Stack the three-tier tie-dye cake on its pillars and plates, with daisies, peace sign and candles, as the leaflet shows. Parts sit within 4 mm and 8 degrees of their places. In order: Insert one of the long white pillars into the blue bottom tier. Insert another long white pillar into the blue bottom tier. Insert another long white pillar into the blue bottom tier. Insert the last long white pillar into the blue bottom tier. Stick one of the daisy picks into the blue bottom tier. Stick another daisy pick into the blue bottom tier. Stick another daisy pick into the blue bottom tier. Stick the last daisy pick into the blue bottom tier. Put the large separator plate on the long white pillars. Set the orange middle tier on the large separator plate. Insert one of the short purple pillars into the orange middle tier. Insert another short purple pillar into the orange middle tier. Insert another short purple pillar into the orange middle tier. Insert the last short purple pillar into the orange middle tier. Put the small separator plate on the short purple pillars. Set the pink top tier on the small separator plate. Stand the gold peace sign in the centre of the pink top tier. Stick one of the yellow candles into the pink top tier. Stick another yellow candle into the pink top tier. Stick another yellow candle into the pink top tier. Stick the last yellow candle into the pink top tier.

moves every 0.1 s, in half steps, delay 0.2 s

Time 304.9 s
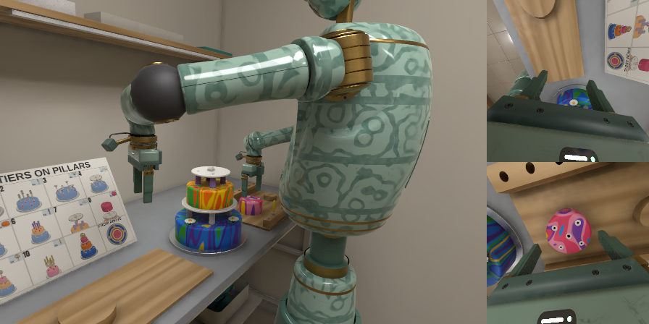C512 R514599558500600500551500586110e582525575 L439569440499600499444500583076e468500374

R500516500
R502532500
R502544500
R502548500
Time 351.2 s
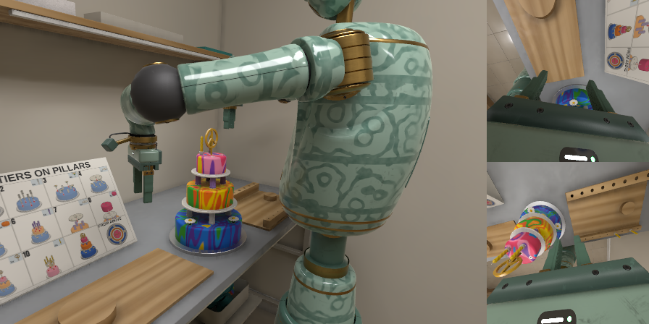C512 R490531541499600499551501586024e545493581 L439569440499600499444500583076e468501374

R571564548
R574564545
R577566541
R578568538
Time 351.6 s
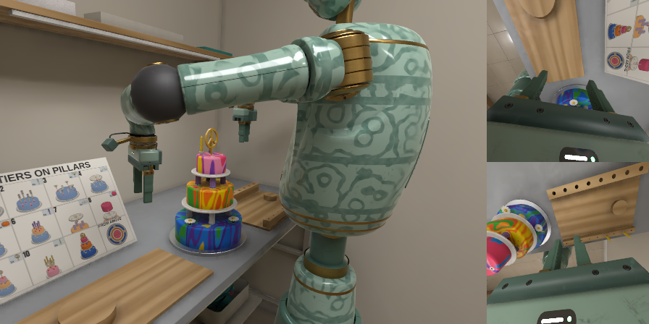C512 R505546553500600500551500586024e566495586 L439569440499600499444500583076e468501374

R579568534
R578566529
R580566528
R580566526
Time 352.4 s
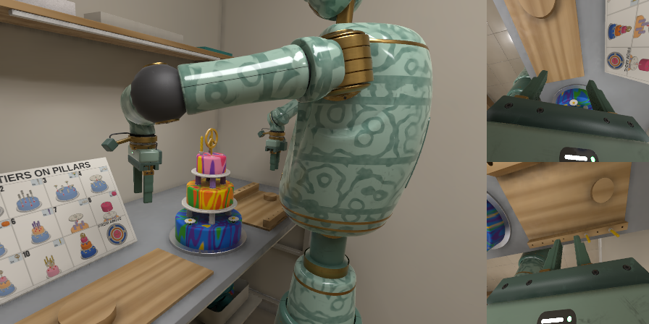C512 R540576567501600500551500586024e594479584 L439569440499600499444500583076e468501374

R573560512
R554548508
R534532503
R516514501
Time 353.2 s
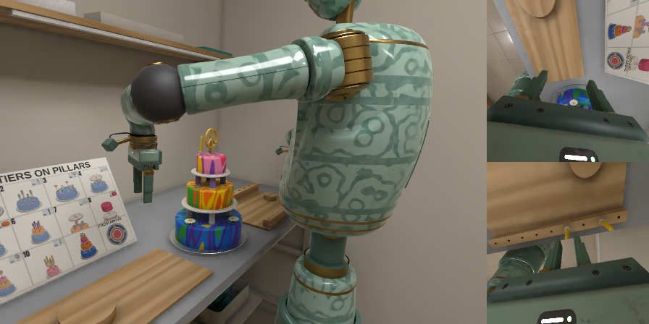C512 R559593570500600500551500586024e596478583 L439569440499600499444500583076e468501374

R500520500
R500532498
R501538496
R500534498
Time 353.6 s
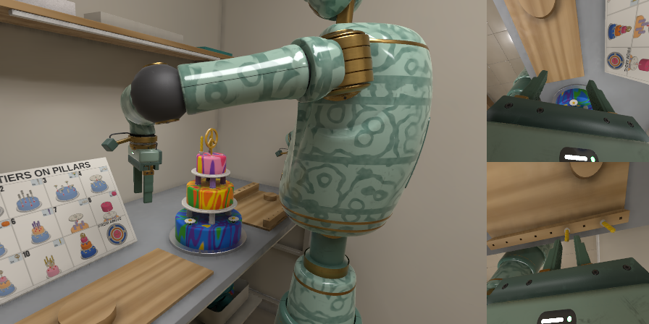C512 R559596571500600500551500586024e595480584 L439569440499600499444500583076e468501374

R500522500500500502500
R500510500
hold
hold
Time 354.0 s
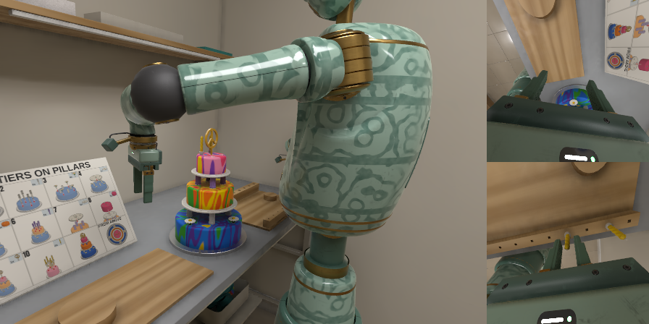C512 R559603570500600500551500586024e592486585 L439569440499600499444500583076e468501374

R500500498500502500476
hold
hold
hold
R500496500
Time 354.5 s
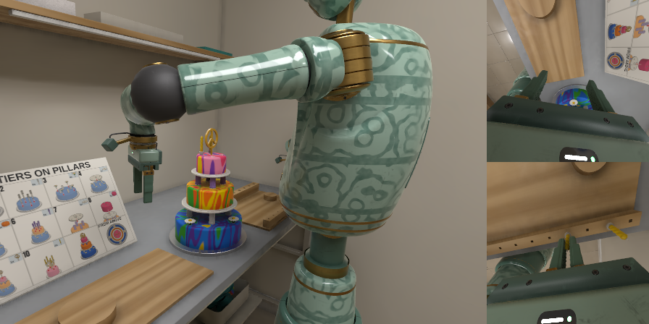C512 R559603570500600500552500586008e592486585 L439569440499600499444500583076e468501374

R500480500
R500462502
R500448502
R498438500
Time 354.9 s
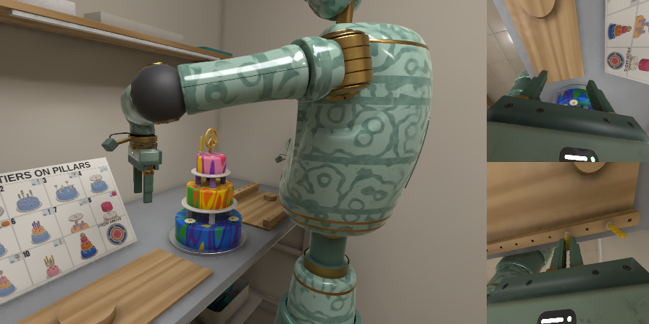C512 R559601570500600500552500586008e593485584 L439569440499600499444500583076e468501374

R484430499e523456489
R466426497e523466489
R444430492
R426438490
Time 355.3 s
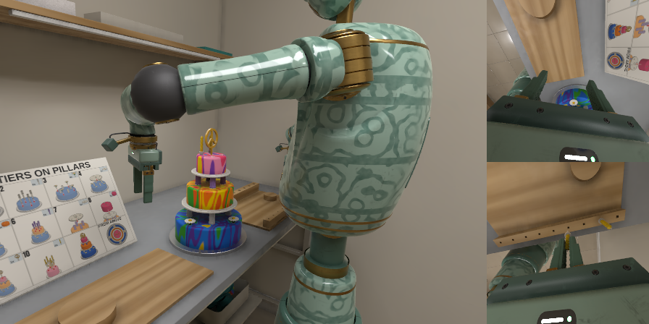C512 R557588570500600500552500586008e597475583 L439569440499600499444500583076e468501374

R413446485
R410452482502500500500
R410452480
R413452477
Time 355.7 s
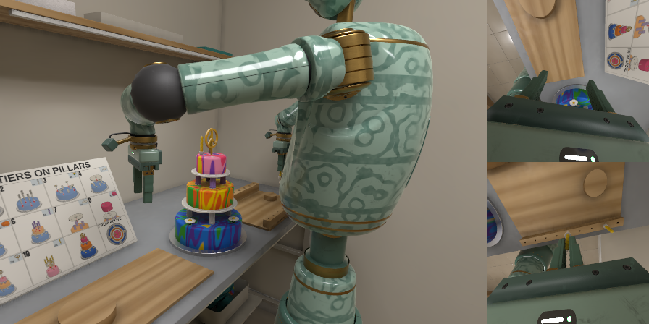C512 R543574568500600499552501586008e597475583 L439569440499600499444500583076e468500374

R414450473
R417448467
R423444460
R433442452
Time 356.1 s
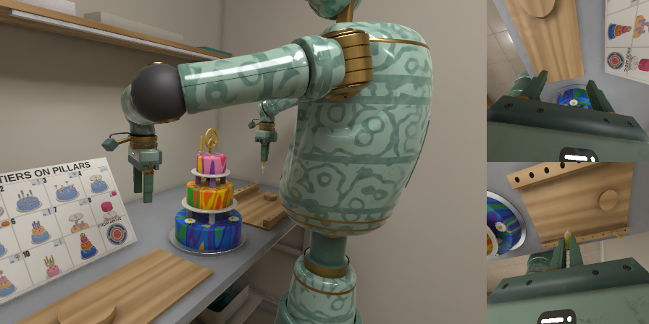C512 R524564563500600500552500586008e588485586 L439569440499600499444500583076e468500374

R445438443
R455436435
R464438429500500498500
R474442423
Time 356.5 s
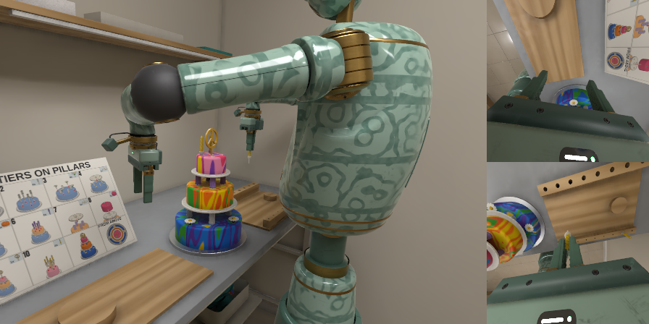C512 R509551553499600500551500586008e573496586 L439569440499600499444500583076e468500374

R480446416
R482450412
R481458410
R475464407
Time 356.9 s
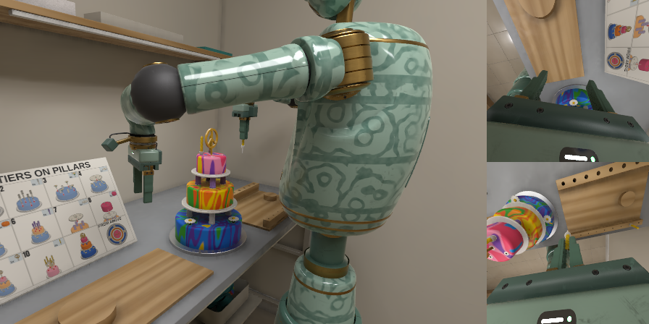C512 R502538536500600501551500586008e554497583 L439569440499600499444500583076e468500374

R469472407
R463478408
R456488411e413492438
R451494414e421502431
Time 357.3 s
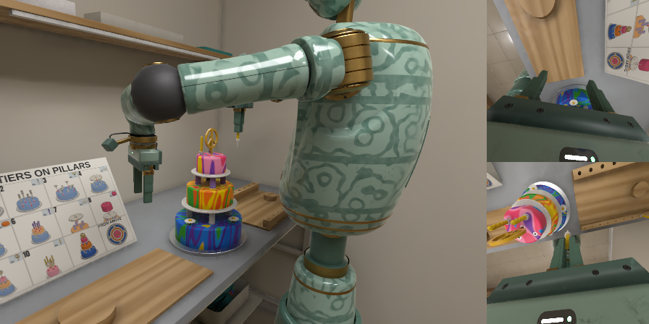C512 R496530516500600501551499586008e533491575 L439569440499600499444500583076e468500374

R446502421e431506432
R446506431e444510437
R458510450
R472512469
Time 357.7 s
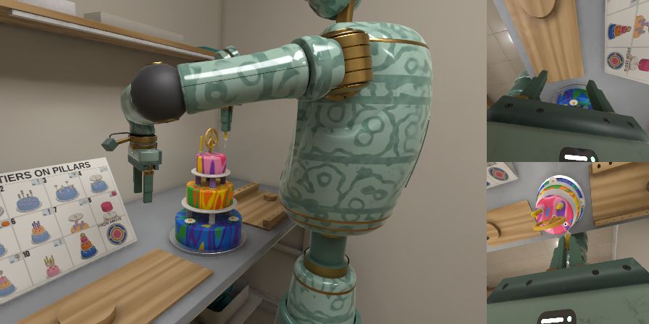C512 R485528497501600501551499586008e515490560 L439569440499600499444500583076e468501374

R487508487
hold
hold
hold
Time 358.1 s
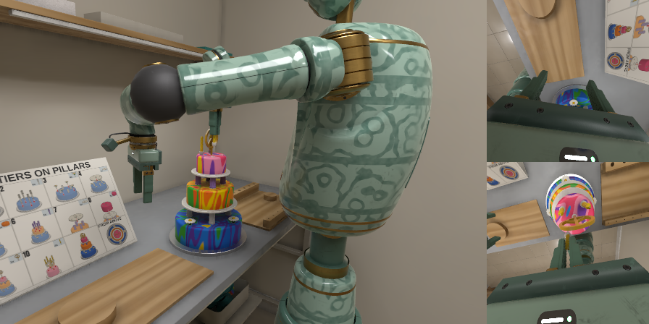C512 R479530490500600501551499586008e509492552 L439569440499600499444500583076e468501374

hold
R500504500
R500510500
R502512500
R502510500
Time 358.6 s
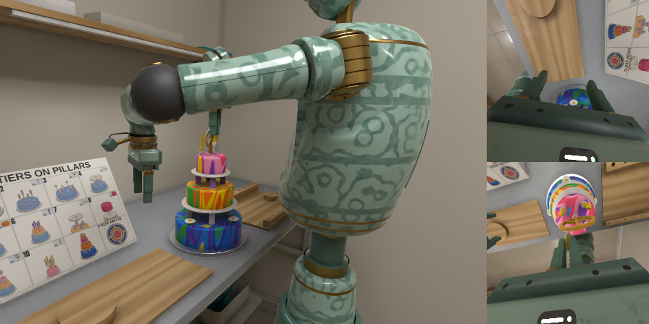C512 R478531490500600500551500586008e509492553 L439569440499600499444500583076e468501374

R500508500
R500506500
R500506500
R500506500
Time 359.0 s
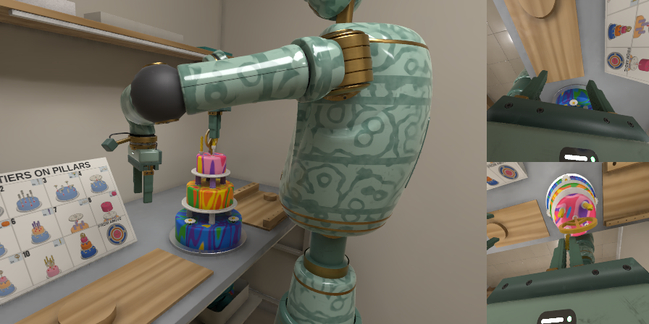C512 R478533490500600500551500586008e509494553 L439569440499600499444500583076e468501374

R500506500
R502506500
R502508500
R502510498
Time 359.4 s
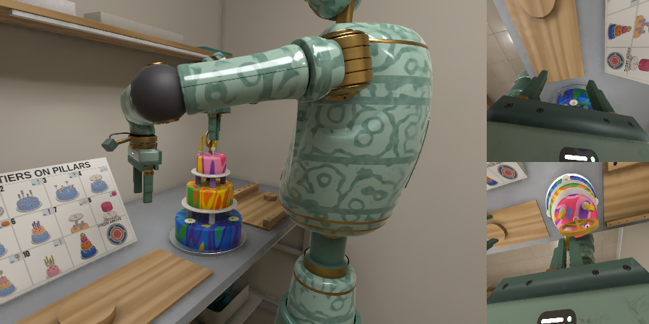C512 R478535490500600500551500586008e509495553 L439569440499600499444500583076e468501374

R502510498
R502510498
R502510500
R502510500e503520497
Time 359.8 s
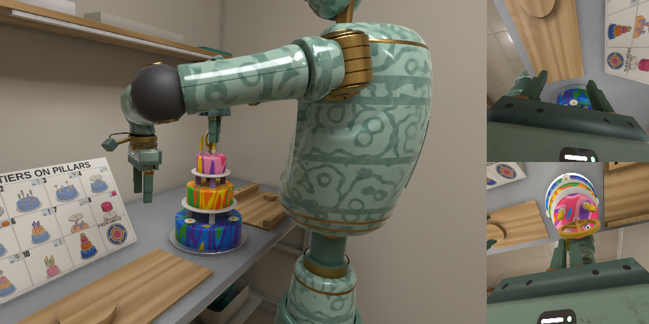C512 R478537490500600500551500586008e510497553 L439569440499600499444500583076e468501374

R500506498e502516498
R500502498e500506498
Re502498502
hold
